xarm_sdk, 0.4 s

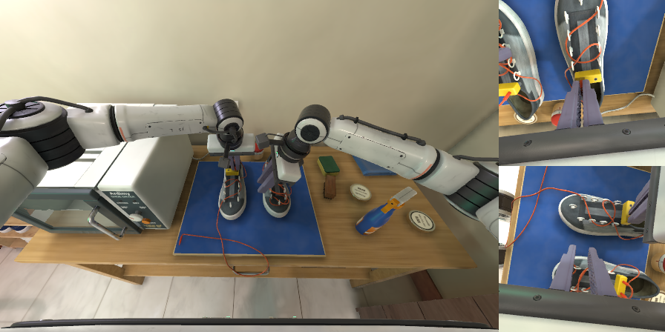R 463 -40 160, 9 33 -94, 99 1 10, 22. L 560 51 139, 28 0 -96, -3 100 -1, 5. Base. Head 0 49. Camera 148 0 608, 66 0 -75, 0 -100 0
right.set_servo_cartesian([462.9, -39.9, 159.8, 173.9, -19.2, 92.7])
right.set_gripper_position(145)
left.set_servo_cartesian([560.4, 51.3, 138.8, -179.7, 16.3, -177.9])
left.set_gripper_position(32)
base.move(0.0, 0.0, 0.0)
head.move(0.1, 48.7)

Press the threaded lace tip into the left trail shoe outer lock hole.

right.set_servo_cartesian([462.7, -39.8, 159.8, 173.9, -19.2, 92.7])
left.set_servo_cartesian([559.1, 51.9, 138.1, -179.9, 16.2, -177.9])
left.set_gripper_position(105)
base.move(-0.2, 0.1, 0.0)
head.move(0.0, 48.6)
